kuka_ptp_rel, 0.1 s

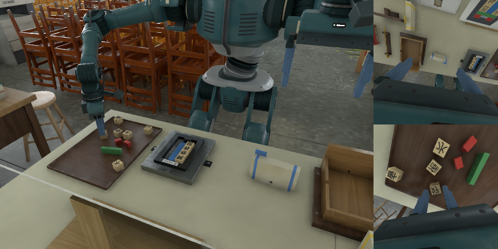R joints 65 67 -87 101 -104 73 85, 418 -356 42, 0 0 -100, 76 65 -1, 35. L joints 120 50 -106 90 109 -98 39, 482 281 347, 0 0 -100, 0 -100 0, 110. Torso joints 387. Base. Camera 967 240 538, -76 -36 -54, -42 91 -2

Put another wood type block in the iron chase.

R: PTP_REL {A1 -0.28, A2 -0.13, A3 -0.11, A4 -0.06, A5 -0.24, A6 -0.31, A7 0.16}
